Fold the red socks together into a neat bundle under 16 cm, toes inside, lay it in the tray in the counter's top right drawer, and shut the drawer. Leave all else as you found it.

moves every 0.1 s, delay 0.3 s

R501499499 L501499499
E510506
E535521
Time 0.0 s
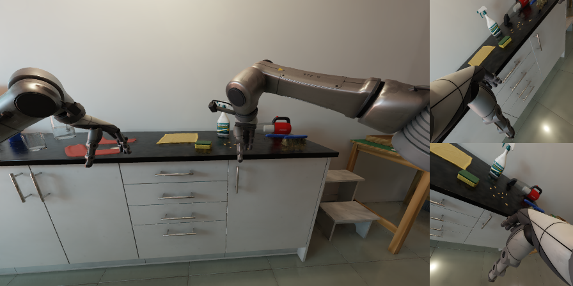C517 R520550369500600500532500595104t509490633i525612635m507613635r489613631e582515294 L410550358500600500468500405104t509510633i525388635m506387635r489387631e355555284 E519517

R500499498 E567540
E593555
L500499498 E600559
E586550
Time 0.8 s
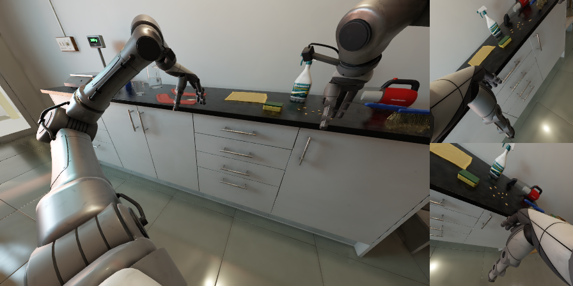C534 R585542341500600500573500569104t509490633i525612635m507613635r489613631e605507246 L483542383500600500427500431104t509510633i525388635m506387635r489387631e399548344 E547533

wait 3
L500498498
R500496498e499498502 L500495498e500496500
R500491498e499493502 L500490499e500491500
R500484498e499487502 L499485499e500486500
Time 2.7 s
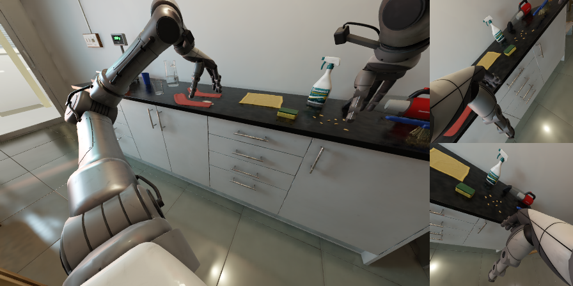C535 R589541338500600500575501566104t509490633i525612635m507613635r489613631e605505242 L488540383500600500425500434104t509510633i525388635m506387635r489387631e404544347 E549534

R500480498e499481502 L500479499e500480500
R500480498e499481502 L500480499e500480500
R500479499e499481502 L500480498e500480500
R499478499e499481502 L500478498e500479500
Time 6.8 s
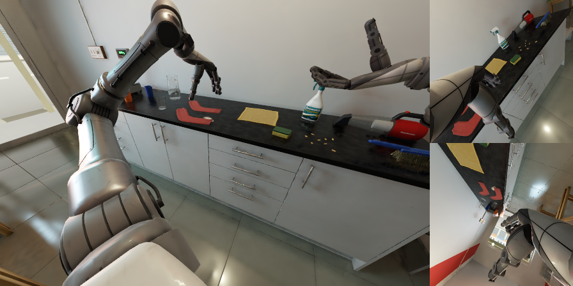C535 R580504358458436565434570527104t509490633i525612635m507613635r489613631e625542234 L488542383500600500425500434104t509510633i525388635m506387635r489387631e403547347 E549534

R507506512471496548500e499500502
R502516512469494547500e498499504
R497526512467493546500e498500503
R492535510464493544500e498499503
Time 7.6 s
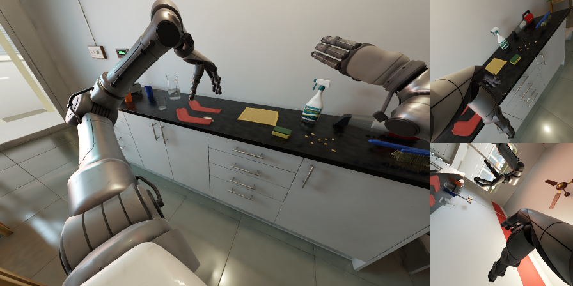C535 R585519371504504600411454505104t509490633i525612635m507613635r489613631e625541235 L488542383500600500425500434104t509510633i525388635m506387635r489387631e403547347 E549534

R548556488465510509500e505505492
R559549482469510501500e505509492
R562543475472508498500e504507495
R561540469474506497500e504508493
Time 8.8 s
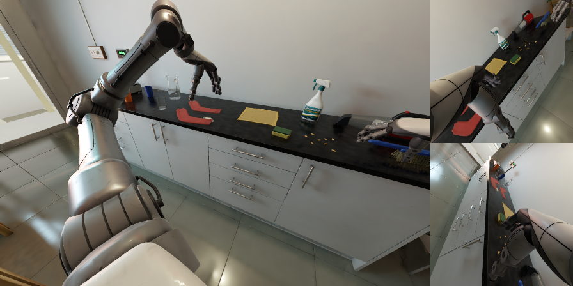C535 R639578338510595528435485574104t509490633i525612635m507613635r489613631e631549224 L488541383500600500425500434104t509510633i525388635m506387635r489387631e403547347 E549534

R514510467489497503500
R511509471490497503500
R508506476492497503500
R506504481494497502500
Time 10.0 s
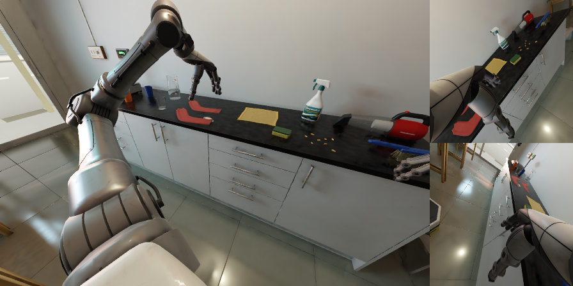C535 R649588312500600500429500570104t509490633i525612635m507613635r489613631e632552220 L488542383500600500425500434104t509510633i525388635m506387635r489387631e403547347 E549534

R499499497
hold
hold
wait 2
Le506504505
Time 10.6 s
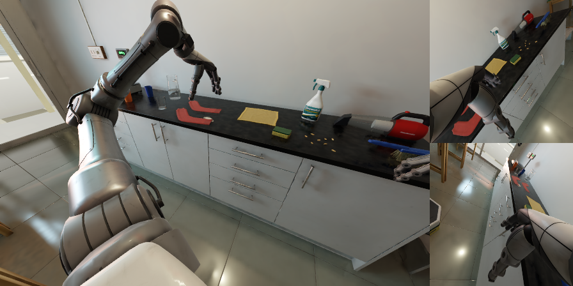C535 R649588312500600500429500570104t509490633i525612635m507613635r489613631e633552220 L488542383500600500425500434104t509510633i525388635m506387635r489387631e403547347 E549534

Le511512510
Le514515512
Le515515512
Le518516513
R500498498 Le521517514
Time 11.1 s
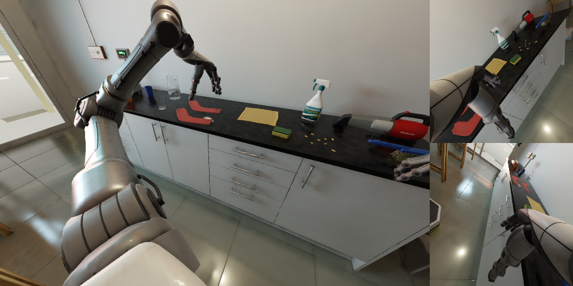C535 R649588312500600500429500570104t509490633i525612635m507613635r489613631e633552220 L488542383500600500425500434104t509510633i525388635m506387635r489387631e407552351 E549534

Rt500502501i500498501m500498500r500498500 L503500498t500498501i500502501m500502500r500503500e517513511
Rt501506501i500494501m500494500r500494500e499502504 L514502499500498500500t501494501i500506501m500506500r500506500e503493501
Rt501509501i500491501m500491500r500491500 L528506498500496500500t501491501i500509501m500509500r500509500e492473494
Rt502510500i500492499m500489500r500489500 L541510497501495500500t502490500i500508499m500511500r500510500e496461494
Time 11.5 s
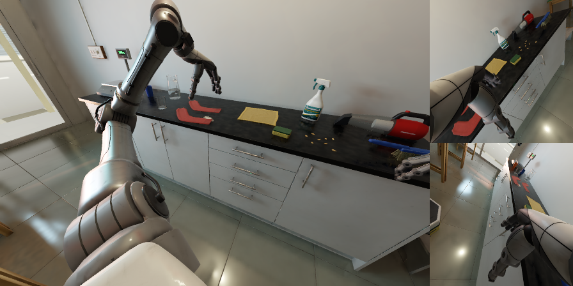C535 R649587312500600500429500570104t509490633i525612635m507612635r489613631e632552220 L488542383500600500425500434104t509510633i525388635m506388635r489387631e414559356 E549534

Rt502510500i500497498m500489500r500489500 L549512498501494500500t502490500i500503498m500511500r500511500e508462500
Rt502509500m500489500r500489500 L552514500500494499500t502491500m500511500r500511500e525478511
Rt502510500i500498499m500489500r500489500 L553514500500494498500t502491500i500502499m500511500r500511500e543502523
Rt502510500i500494500m500489500r500489500 L555514500500493498500t502490500i500507500m500511500r500511500e556518529
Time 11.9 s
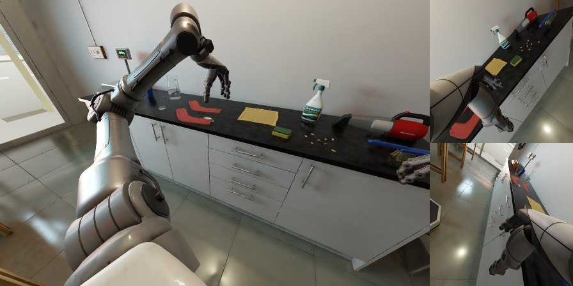C535 R649588312500600500429500570081t511502634i525599637m506600635r489601631e633553220 L504546383499600500430499429082t511498634i525400637m506400635r489399631e414545354 E549534

Rt502510500i500490500m500489500r500489500 L555514499501493499500t502490500i500510500m500511500r500511500e562522527
Rt502510500i500489500m500489500r500489500 L554514497501494499500t502490500i500511500m500511500r500511500e561520521
Rt502509500i500489500m500489500r500489500 L554514496501494499500t502491500i500511500m500511500r500511500e555508514
Rt501509500i500489500m500489500r500490500 L553515497501494499500t501491500i500511500m500505500r500505500e549501509
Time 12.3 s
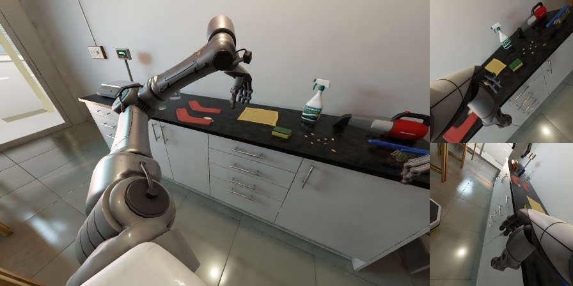C535 R649588312500600500429501570060t513514634i525594636m506587635r489587631e632553220 L526553384499600499437499422061t513486634i525406636m506413635r489413631e435549364 E549534

Rt501509500i500489500m500495500r500495500 L552516499501494499500t500497500i500511500m500504500r500504500
Rt500502500i500489500m500496500r500497500 L552517500501494499500t500498500i500505500m500502500r500502500
Rt500503500i500495500 L552518500501493500500t500497500i500505500
Rt500500499i500499500m500499500 L552519499501493500500t500493499i500504499m500502499
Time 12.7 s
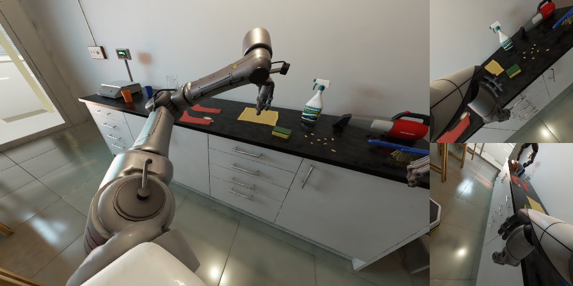C535 R649588312500600500429500570036t514525634i525580636m506574635r489575631e632553220 L549559384500600500444500417039t514476634i525420636m506423635r489422631e456551369 E549534

R499499498t501513497i500494498m500496499r500499500 L552519498500494499500t500501500i500501500m500501500
Rt500501500i500497500m501500500 L551519499500494499500t500501500i501500500m500499500r500499500
Rt500504499i500496499m500498499 L550520500501494499500t500501500i500500501m500499500r499500500
Rt499494502i500503501m500502501 L550521500501494499500t500499500i500501500r499500500
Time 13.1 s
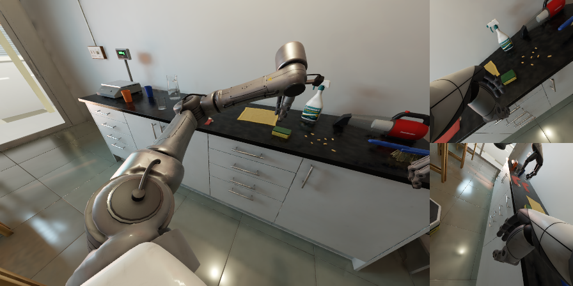C535 R649588312500600500429500570029t515529633i525574635m506572635r489574631e632553220 L571567384499600500453499412031t515472634i525425635m506425635r489424631e479556368 E549534

Rt499497501i500501500m500502500 L550522500501494499500r500501500
Rt500498501m500501500 L550521500501493499500r501500500
L550521500501493499500e550502476
L548521500501494499500e547501473
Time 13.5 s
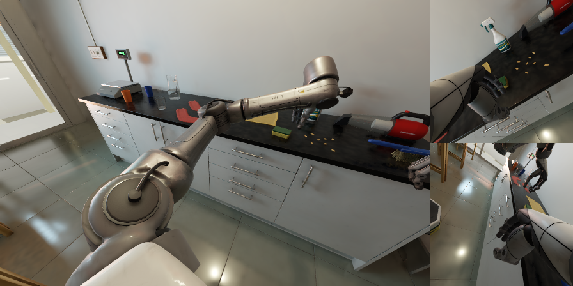C535 R649588312500600500429500570028t515528634i525573635m507572635r489573631e632553220 L593576384499600500461499408033t515474634i525425635m506424635r488424631e500559363 E549534

L544519500501495499500e544499471
L534515500501496499500e537501473
L522510501501497498500e526503480
L509505501e513502490
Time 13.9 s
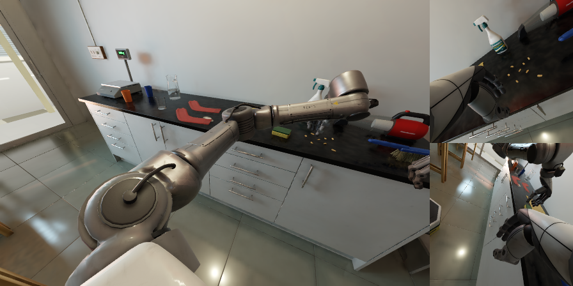C535 R649588312500600500429500570028t515529634i525573635m507572635r489573631e632553219 L614585384499600500469499405033t515474634i525425635m506424635r489424631e519558352 E549534

hold
hold
hold
hold
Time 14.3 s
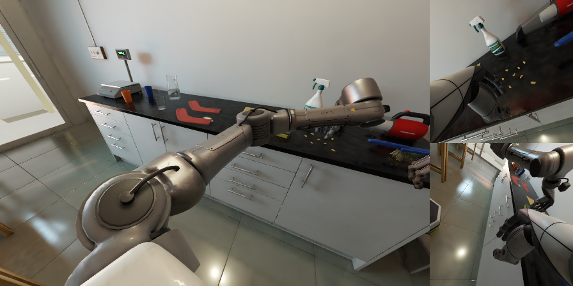C535 R649588312500600500429500570028t515529634i525573635m507572635r489573631e632553219 L620587385500600501472501404033t515474634i525425635m506424635r489424631e525558348 E549534

hold
R498499500
hold
hold
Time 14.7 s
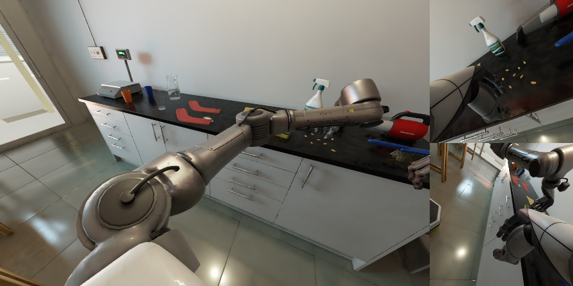C535 R649588312500600500429500570028t515529634i525573635m507572635r489573631e632553220 L620587385500600501471501404033t515474634i525425635m506424635r489424631e525559348 E549534

L498499499
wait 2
B501502501
B502506502
B504512503
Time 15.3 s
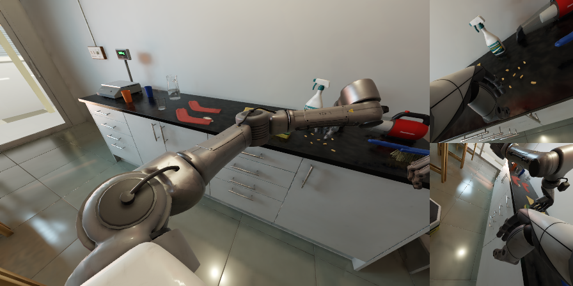C535 R648588312500600500429500570028t515529634i525573635m507572635r489573631e632553220 L620587385500600501471501404033t515474634i525425635m506424635r489424631e525559348 E549534

B506519505
B509525507
B511530509
B512535511
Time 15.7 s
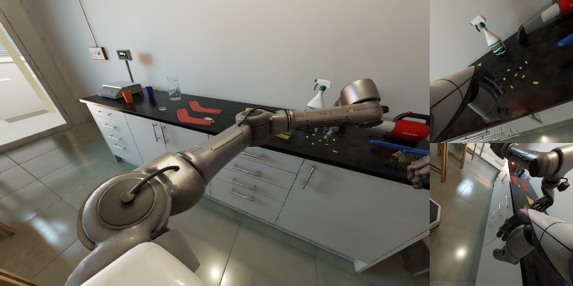C535 R648588312500600500429500570028t515529634i525573635m507572635r489573631e631553222 L620587385500600501471501404033t515474634i525425635m506424635r489424631e524559350 E549534

B514540512
B516545514
B517550515
B518555516
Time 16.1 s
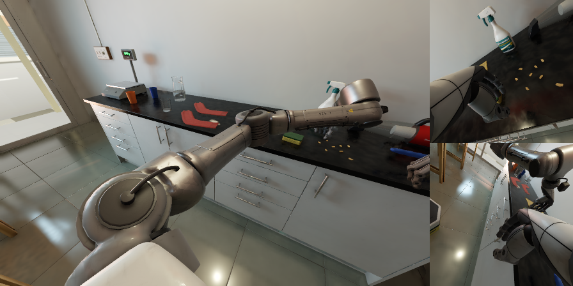C535 R648588312500600500429500570028t515529634i525573635m507572635r489573631e630553223 L620588385500600501472501404033t515474634i525425635m506424635r489424631e523559351 E549534

B519558517
B521561519
B522564520
B523567520
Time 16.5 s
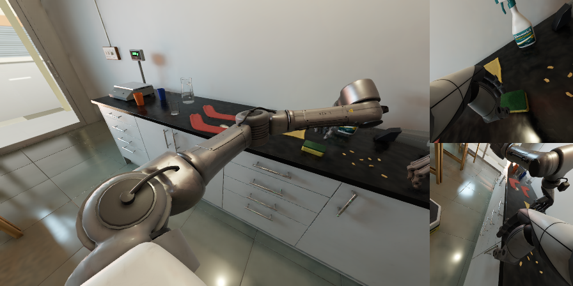C535 R648588312500600500429500570028t515529634i525573635m507572635r489573631e630553224 L620587385500600501471501404033t515474634i525425635m506424635r489424631e522559352 E549534

B523569520
B523570521
B523571521
B524571521
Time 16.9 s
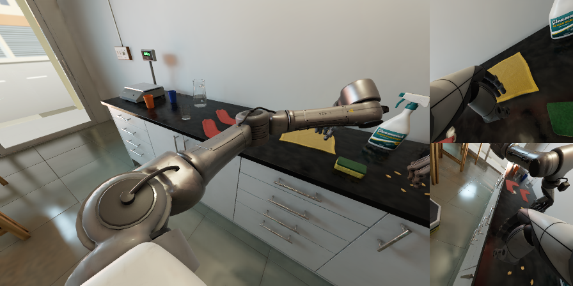C535 R648588312500600500429500570028t515529634i525573635m507572635r489573631e630553225 L620587385500600501471501404033t515474634i525425635m506424635r489424631e522559352 E549534

B524571521
B524570522
B523569521
B523568520
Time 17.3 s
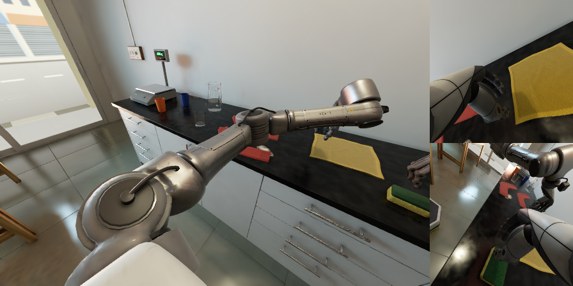C535 R648588312500600500429500570028t515529634i525573635m507572635r489573631e630553224 L620587385500600501471501404033t515474634i525425635m506424635r489424631e522559352 E549534

B522566520
B521563519
B520560518
B519556517
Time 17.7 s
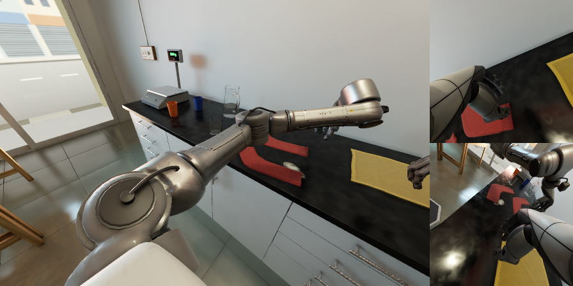C535 R648588312500600500429500570028t515529634i525573635m507572635r489573631e630553224 L620587385500600501471501404033t515474634i525425635m506424635r489424631e522559352 E549534

B518553516
B516548514
B515543513
B513538512
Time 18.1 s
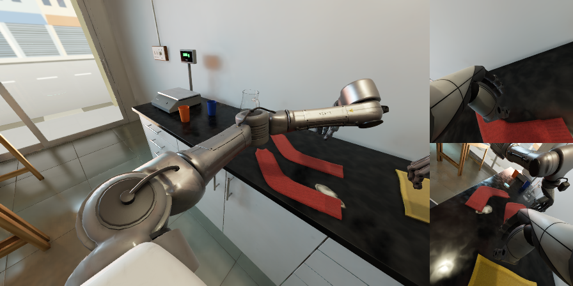C535 R648588312500600500429500570028t515529634i525573635m507572635r489573631e631553223 L620587385500600500471501404033t515474634i525425635m506424635r489424631e523559350 E549534

B511533510
B510528508
B508522506
B506516505
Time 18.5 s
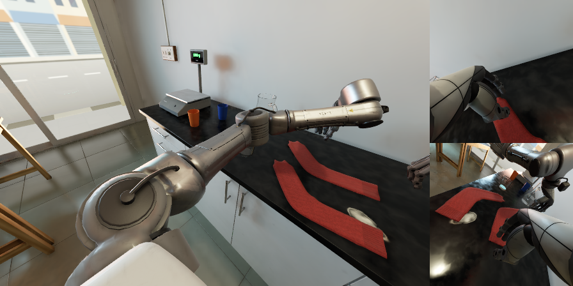C535 R648588312500600500429500570028t515529634i525573635m507572635r489573631e631553221 L620587385500600500471501404033t515474634i525425635m506424635r489424631e524559349 E549534

B503509503
B501504501
hold
hold
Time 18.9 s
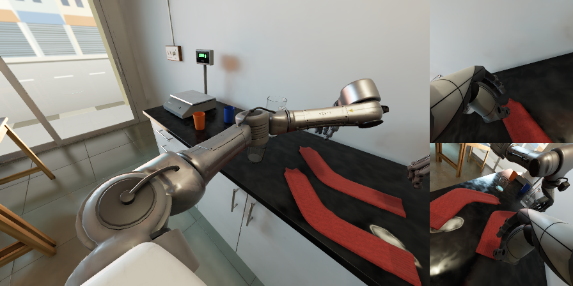C535 R649588312500600500429501570028t515529634i525573635m507572635r489573631e632553219 L620588385500600500471501404033t515474634i525425635m506424635r489424631e525559348 E549534

hold
hold
hold
hold
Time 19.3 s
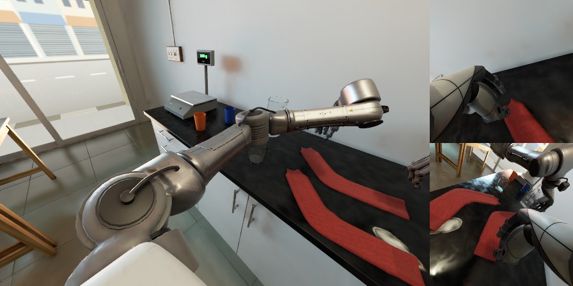C535 R649588312500600500429500570028t515529634i525573635m507572635r489573631e632553220 L620587385500600501471501404033t515474634i525425635m506424635r489424631e525559348 E549534

hold
E498500
E482504
E452509
E417516
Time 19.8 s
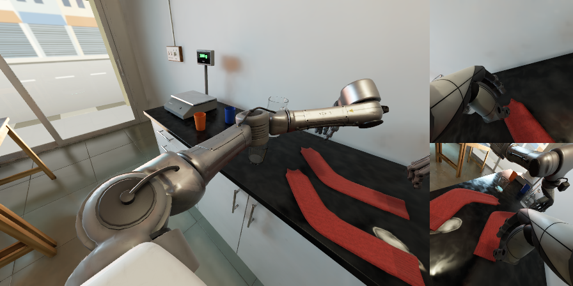C535 R648588312500600500429500570028t515529634i525573635m507572635r489573631e632553220 L620587385500600501471501404033t515474634i525425635m506424635r489424631e525559348 E549534

E389522
E375525
E380524
E402519
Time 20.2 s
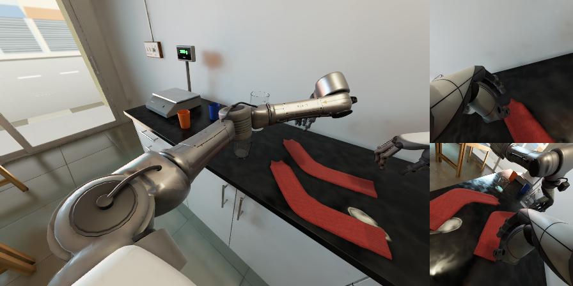C537 R626587343500600500415500553028t515529634i525573635m507572635r489573631e630552249 L583586408500600501493501400033t515474634i525425635m506424635r489424631e498558351 E536537

E437512
hold
hold
hold
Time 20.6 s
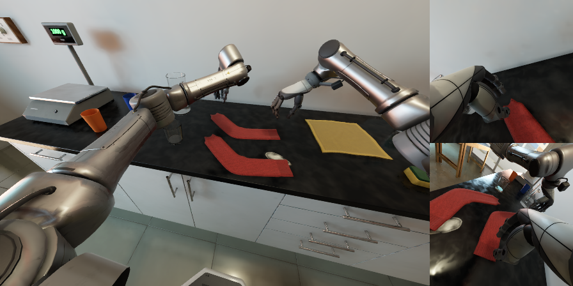C543 R556584390500600500400500508028t515529634i525573635m507572635r489573631e603549308 L488584427500600501540501408033t515474634i525425635m506424635r489424631e439555338 E509542

hold
hold
hold
R496510499500499500500 L495510498
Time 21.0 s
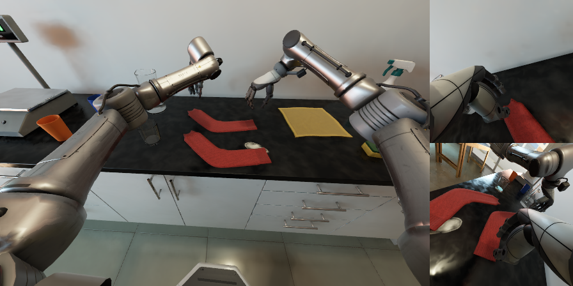C544 R545584394500600500400500501028t515529634i525573635m507572635r489573631e597549316 L473584426500600501546501411033t515474634i525425635m506424635r489424631e431555334 E505543

R492523500500498500500 L490523498500499500500
R489534501500497500500 L486535498500498500500
R489538501500497500500 L485539498499498500500
R491534500 L488535497
R495528499 L492528497500499500500
